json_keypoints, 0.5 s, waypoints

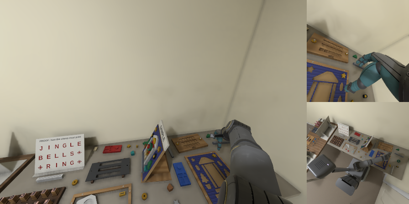R 409 -290 194, 5 -5 -100, 88 -47 7, 66, tips 12 0 105, 20 79 105, 5 79 106. Base. Camera 30 143 635, 91 -15 -39, -17 -99 0
{"arm": {"points": [402.7, -284.7, 313.4, 370.7, -269.7, 190.9, 446.5, -310.7, 196.5], "thumb": [12.2, -0.5, 104.7], "index": [20.1, 78.5, 105.4], "middle": [5.5, 78.5, 105.7]}, "base": [0.0, 0.0, 0.000]}

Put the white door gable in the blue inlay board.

{"arm": {"points": [361.0, -220.3, 340.4, 325.5, -229.4, 218.3, 409.3, -210.0, 222.8], "thumb": [12.2, 0.2, 104.7], "index": [20.1, 78.1, 105.3], "middle": [5.4, 78.1, 105.6]}, "base": [-0.1, -0.2, 0.000]}
